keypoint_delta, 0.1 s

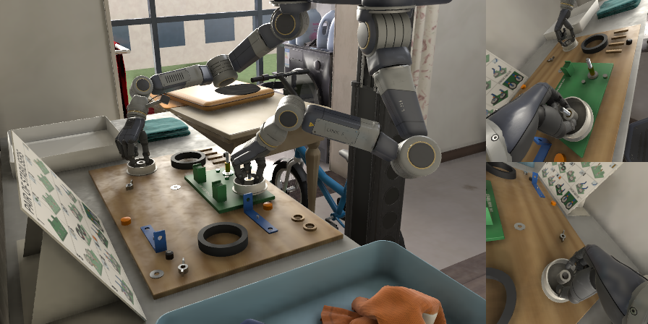R -332 517 1323, 16 99 -7, -40 0 -92, 23, tips 15 20 124, 15 74 126, 6 43 74, -10 40 66, -22 39 59. L -2 496 1119, 2 99 16, 97 2 -24, 10, tips 16 -28 124, 15 -62 126, 7 -45 63, -10 -42 56, -22 -42 51. Base. Camera 555, -1 37 93, 100 3 0

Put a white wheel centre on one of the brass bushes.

R500500500497500493503500507t499505500i500494500m500500500r500500500l501500499 L501500500495501501504501499t501501500i500500500m500501501r500500499l500500500 B500500500
